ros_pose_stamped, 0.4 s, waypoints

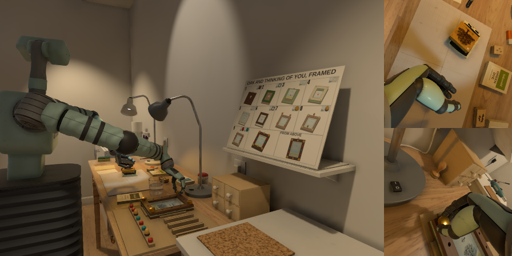R 593 -137 49, 0 0 -100, 51 -86 0, 16, tips 13 24 104, 18 53 106, 3 53 106. L 447 242 112, 90 -15 -42, 33 -41 85, 13, tips 10 -16 105, 17 -43 105, 3 -42 105. Base. Camera 198 -1168 445, 41 91 -9, 91 -41 -1
right_pose: {position: {x: 0.5933, y: -0.1372, z: 0.0494}, orientation: {x: 0.964, y: 0.267, z: 0.001, w: 0.002}}
right_gripper: {position: 0.0161}
right_thumb: {thumb_x: 0.0134, thumb_y: 0.0242, thumb_z: 0.1044}
right_index: {index_x: 0.0181, index_y: 0.0531, index_z: 0.1059}
right_middle: {middle_x: 0.0035, middle_y: 0.0528, middle_z: 0.1058}
left_pose: {position: {x: 0.4469, y: 0.2417, z: 0.1120}, orientation: {x: 0.729, y: 0.421, z: 0.416, w: 0.344}}
left_gripper: {position: 0.0135}
left_thumb: {thumb_x: 0.0100, thumb_y: -0.0163, thumb_z: 0.1050}
left_index: {index_x: 0.0172, index_y: -0.0431, index_z: 0.1055}
left_middle: {middle_x: 0.0027, middle_y: -0.0416, middle_z: 0.1048}
base: {forward: 0.0000, left: 0.0000, turn_left: 0.000}

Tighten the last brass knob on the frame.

right_pose: {position: {x: 0.5933, y: -0.1378, z: 0.0635}, orientation: {x: 0.935, y: 0.356, z: 0.001, w: 0.002}}
right_gripper: {position: 0.0222}
right_thumb: {thumb_x: 0.0133, thumb_y: 0.0201, thumb_z: 0.1035}
right_index: {index_x: 0.0184, index_y: 0.0561, index_z: 0.1053}
right_middle: {middle_x: 0.0034, middle_y: 0.0566, middle_z: 0.1053}
left_pose: {position: {x: 0.4466, y: 0.2420, z: 0.1121}, orientation: {x: 0.729, y: 0.421, z: 0.416, w: 0.344}}
left_gripper: {position: 0.0132}
left_thumb: {thumb_x: 0.0100, thumb_y: -0.0161, thumb_z: 0.1050}
left_index: {index_x: 0.0172, index_y: -0.0424, index_z: 0.1052}
left_middle: {middle_x: 0.0031, middle_y: -0.0410, middle_z: 0.1046}
base: {forward: 0.0000, left: 0.0001, turn_left: 0.000}
